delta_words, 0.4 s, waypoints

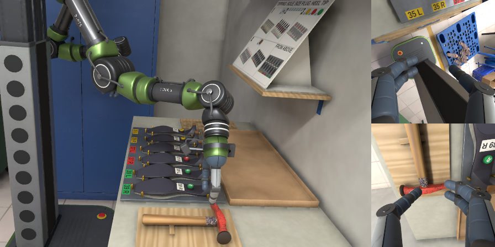R 102 427 706, 2 100 1, -5 -1 100, 42, tips 0 -30 146, 12 29 146, -12 29 147. L -295 359 1328, 1 91 -42, -35 -39 -85, 58, tips 0 39 146, 12 -37 147, -12 -37 147. Base. Camera 1321, 3 33 94, 100 -9 0

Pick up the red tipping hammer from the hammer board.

R down 33 near 26 tipnear 1 ccw 2 tipleft 1 open 1t500500500i500500500m500500500 L right 0 tipaway 0 close 1t500500500i500499500m500500500 B500500500
